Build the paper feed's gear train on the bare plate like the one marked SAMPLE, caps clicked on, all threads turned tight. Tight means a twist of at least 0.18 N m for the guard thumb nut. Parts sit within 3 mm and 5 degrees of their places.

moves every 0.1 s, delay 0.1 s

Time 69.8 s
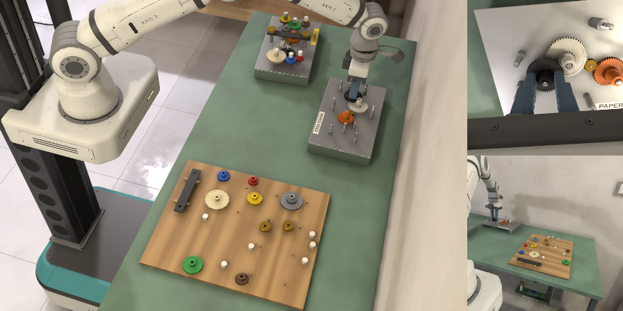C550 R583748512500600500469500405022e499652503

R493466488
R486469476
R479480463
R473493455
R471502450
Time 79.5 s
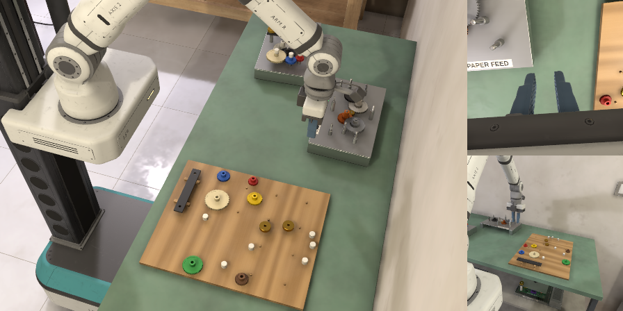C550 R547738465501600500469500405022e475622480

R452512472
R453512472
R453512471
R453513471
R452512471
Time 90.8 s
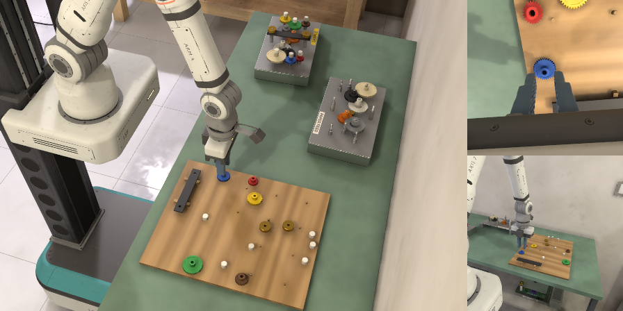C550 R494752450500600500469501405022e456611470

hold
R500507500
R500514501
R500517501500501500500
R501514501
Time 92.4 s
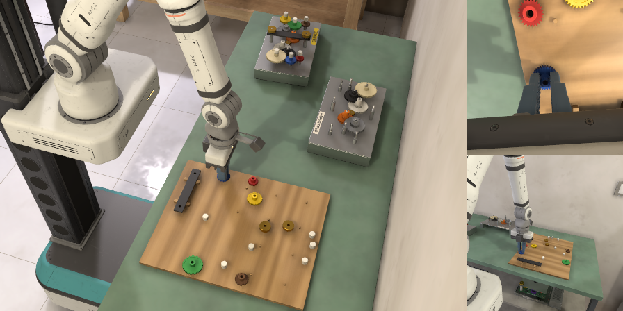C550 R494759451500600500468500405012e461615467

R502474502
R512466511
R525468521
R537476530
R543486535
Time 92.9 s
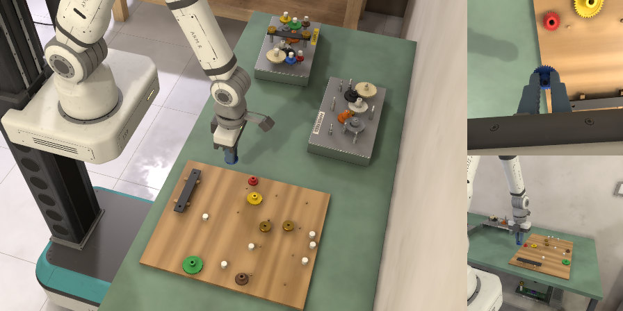C550 R501746456500600500468500405012e455610474

R545491538
R546492538
R546491538
R545491538
R545491538
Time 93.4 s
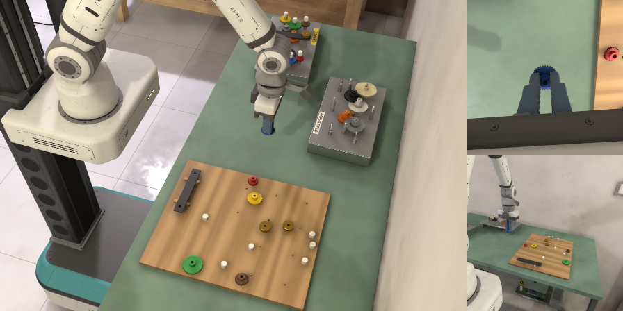C550 R525741475500600500468500405012e463613484

R545492537
R545492537
R545492537
R545492537
R545493537
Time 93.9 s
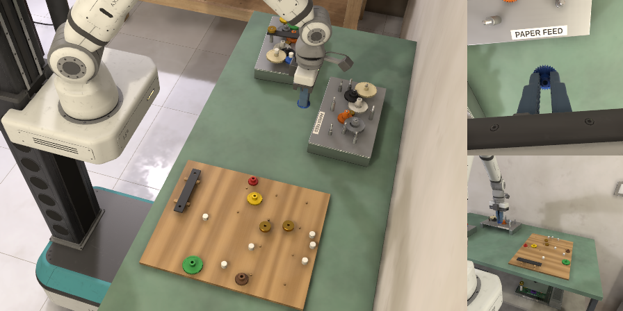C550 R548737494500600500468500405012e474620493

R545495537
R545497538
R545500538
R544502536
R538504531
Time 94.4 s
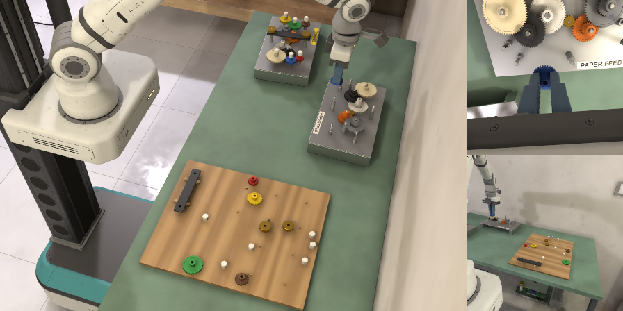C550 R572735513500600500468499405012e487635503

R530505525
R517505514
R506504505
hold
hold
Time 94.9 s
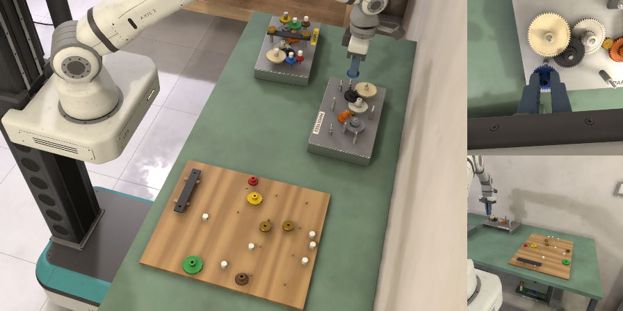C550 R583738522500600500468500405012e496648508

R500500499500499500500
hold
hold
R499505500
R499510500
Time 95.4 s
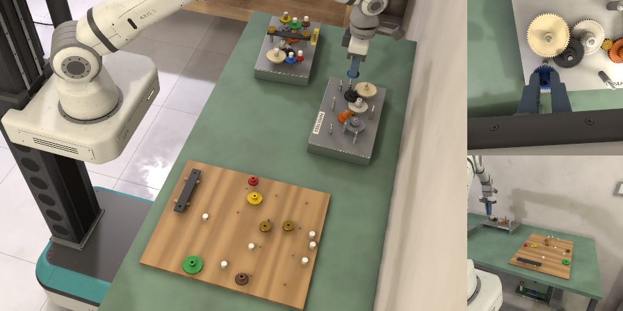C550 R583738522500600500469500405012e496648508

R499512500
R500508500
R500506500
R500506500
hold
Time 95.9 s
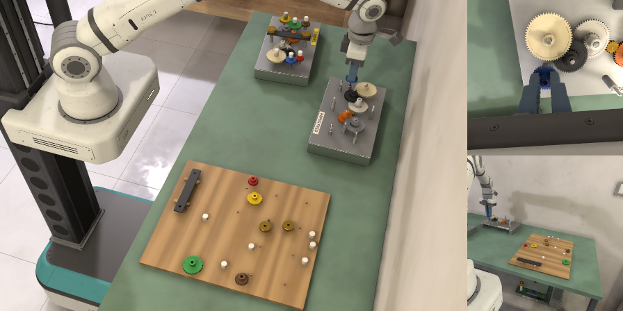C550 R582743522500600500469500405012e497650508

hold
hold
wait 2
R500507500
R500513500
R500513500
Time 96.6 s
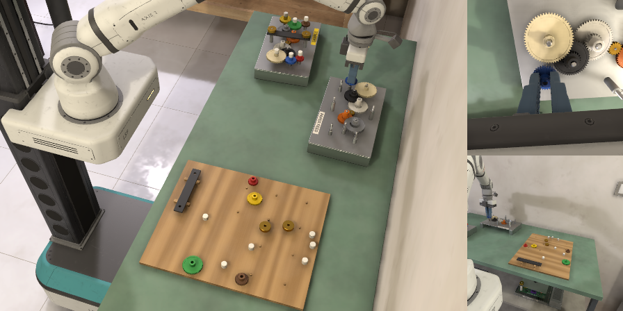C550 R582745522500600500469500405012e497651508

R500507500
hold
hold
R500501500500500500510
hold
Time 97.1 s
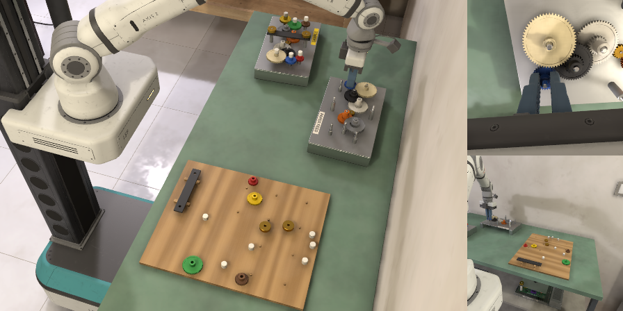C550 R582748522500600500469500405012e498652508

hold
hold
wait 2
R499489500
R498476498
R492466491500499500500
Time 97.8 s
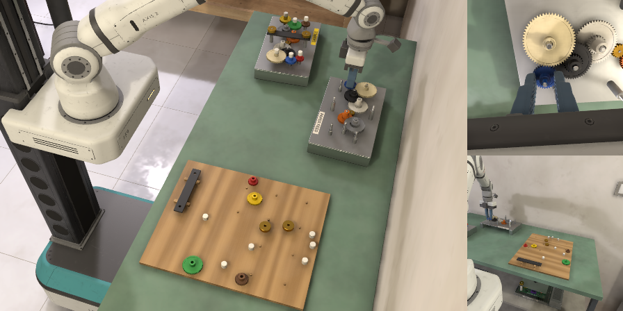C550 R582746522500600500469500405022e498652508

R483467482500497500500
R473479470500495500500
R466493462500493500500
R462501458500493501500
R462502458500493501500
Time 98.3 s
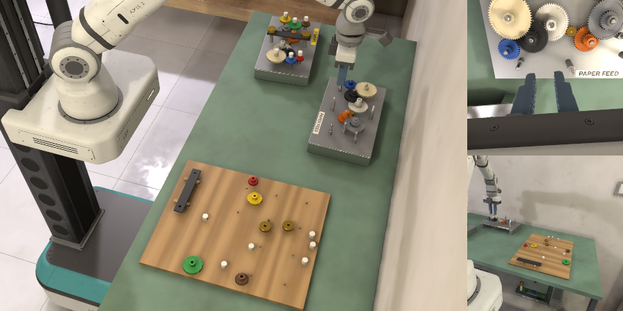C550 R570735508501600500477500403022e489636502

R462502458500492500500
R462503458500492500500
R462505458500493500500
R463508458499493500500
R463511458499493500500
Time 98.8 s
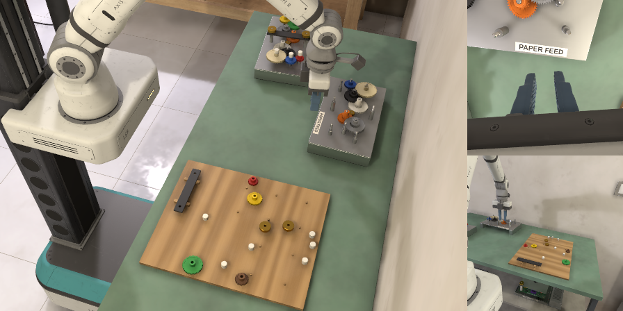C550 R550737487501600501489501401022e477623492

R463514459499493501500
R463516459500493501500
R464515459500493500500
R464515459500493500500
R463515460499493500500
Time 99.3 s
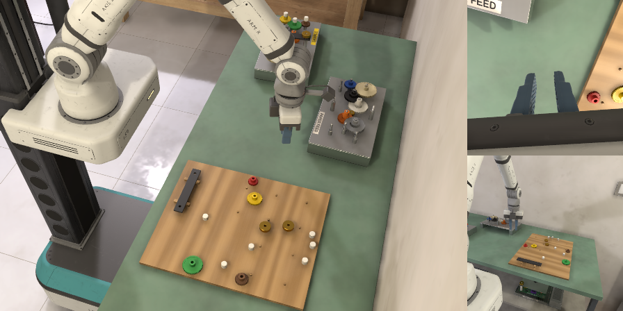C550 R533744468501600501501501400022e470618481

R464515460499493500500
R466514462499493500500
R472512469500494501500
R481509479500496501500
R490504489
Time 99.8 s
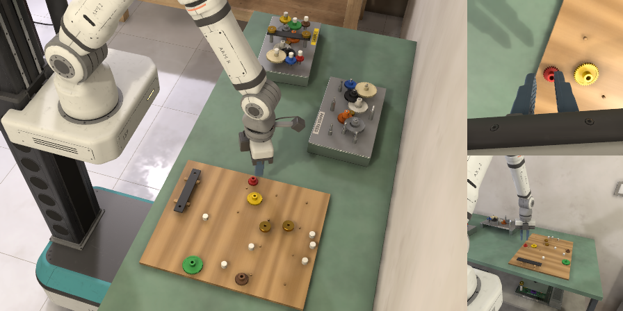C550 R514752448500600501514501401022e465617470

hold
hold
hold
R500507501
R500514501
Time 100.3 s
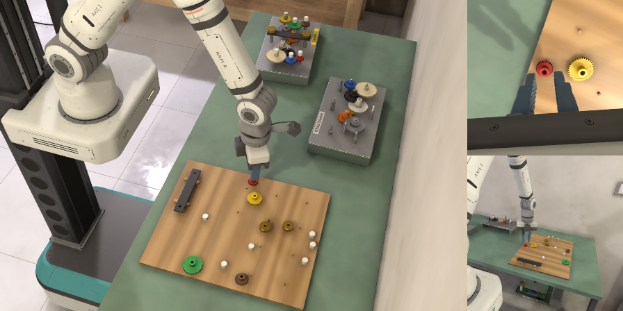C550 R513753446500600500515500401022e465617468

R500516501
R500514500
R499509500
hold
R500501500
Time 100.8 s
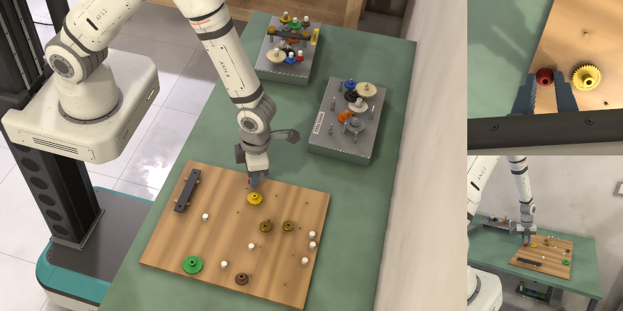C550 R513759446500600500515500401022e469621466

R500500500500500500478
hold
hold
hold
hold
hold
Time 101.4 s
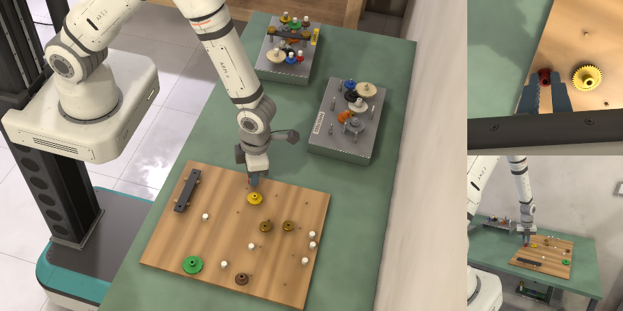C550 R513759446500600500515501401013e469621466

R500500500
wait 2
R500488500
R502475502
R509466512
R518466523
R528474534
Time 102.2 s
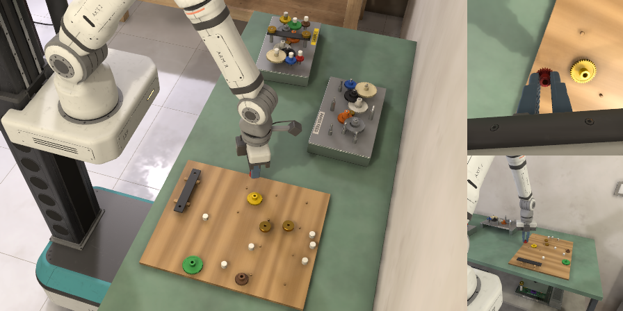C550 R514751448500600500515500401012e465617470

R534484541500500500500
R536490544
R537491544
R536490544
R536490544
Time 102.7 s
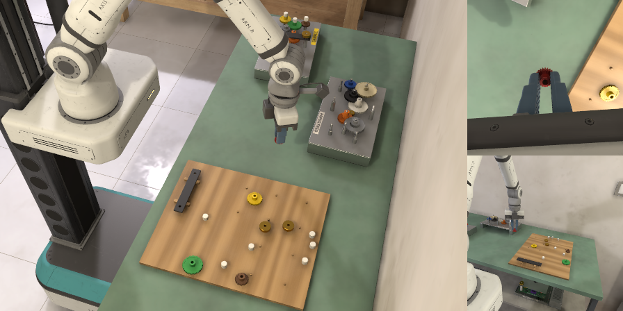C550 R529743466500600500515500401012e468617482

R536490544
R536490544
R536490544
R536491544
R537494544
